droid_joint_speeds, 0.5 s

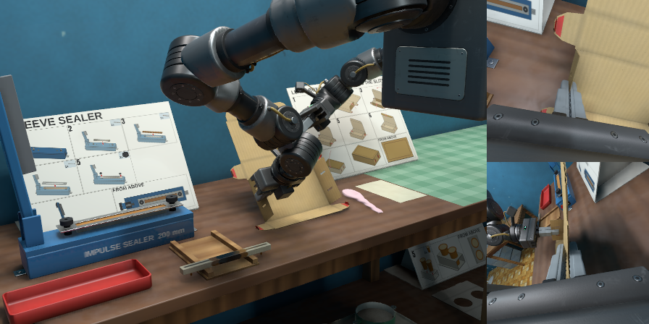R joints 75 25 -107 56 -20 54 79, 627 -97 167, -10 89 -45, 89 -11 -43, 8. L joints 73 17 -124 105 -23 -72 141, 540 93 66, 76 -9 -64, -12 -99 0, 1. Torso joints 814. Base. Camera -427 885 498, 76 -59 -27, -62 -79 -4

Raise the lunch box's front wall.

[0.03, 0.06, -0.13, 0.25, 0.15, -0.47, -0.35, 0.95, -0.11, -0.02, 0.76, -0.45, -1.12, 0.88, 0.20, 1.00, -0.001, 0.000, 0.000, 0.000]
